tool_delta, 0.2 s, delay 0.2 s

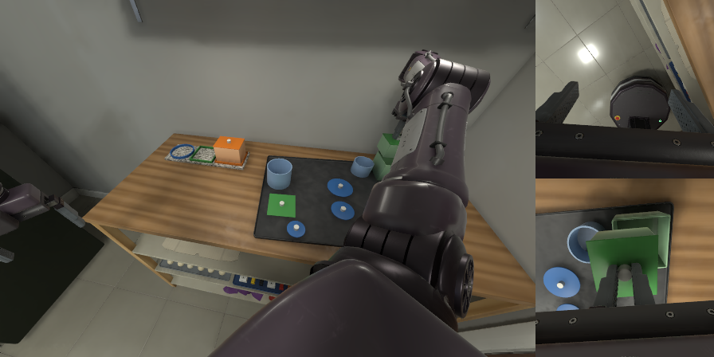R 499 357 597, 0 100 0, 99 0 -11, 16. L -492 368 191, 0 100 0, 74 0 67, 110. Base. Head -42 44. Camera 553, 0 70 71, 100 0 0

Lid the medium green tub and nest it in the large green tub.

R500532509500500500484 L500499500 B500500500 E501500
